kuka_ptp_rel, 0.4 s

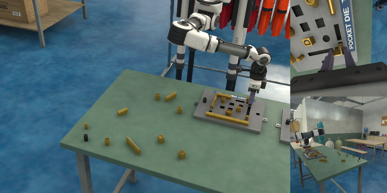R joints 11 100 -99 123 94 -77 19, 509 305 48, 0 -1 -100, -100 -2 0, 27. Torso joints 660. Base. Camera 1845 324 927, -76 -31 -57, -39 92 1

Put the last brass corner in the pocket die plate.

PTP_REL {A1 -0.01, A2 -0.43, A3 -0.58, A4 0.18, A5 -0.73, A6 0.28, A7 0.25}
GRIP(0.0)
